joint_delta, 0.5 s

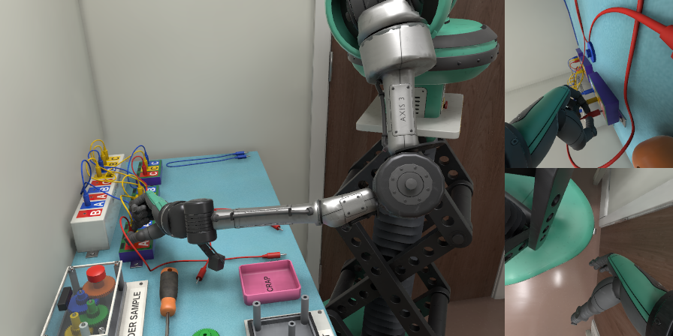R joints -3 21 -69 34 20 -20 51, -22 -271 450, -68 -6 -73, 73 -6 -68, 96, tips 15 -12 123, 21 106 124, 4 106 125, -13 107 122, -28 104 102. L joints -22 24 21 96 99 -33 -150, 442 430 855, 83 37 -42, -42 91 -3, 0, tips 18 -36 106, 19 -57 108, 7 -45 65, -10 -43 58, -22 -41 52. Torso joints 350. Base. Camera -103 953 1319, 40 -81 -42, -90 -43 -3

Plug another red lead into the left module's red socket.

R499502501506497495502500t500500500i500500500r500500500 L523481499456517484450500t504479487i504520485m500499499r500500498l500500500 B500500500
